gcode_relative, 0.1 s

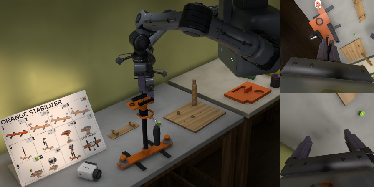R 395 -309 104, 0 0 -100, 0 100 0, 94. L 481 67 351, 0 0 -100, -22 -97 0, 8. Base. Camera 671 1467 1049, -11 -88 -46, -99 16 -6

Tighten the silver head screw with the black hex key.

T2 G91 G1 X0.8 Y-0.3 Z-0.3 A-0.1 B-0.4 C11.5 S0.0
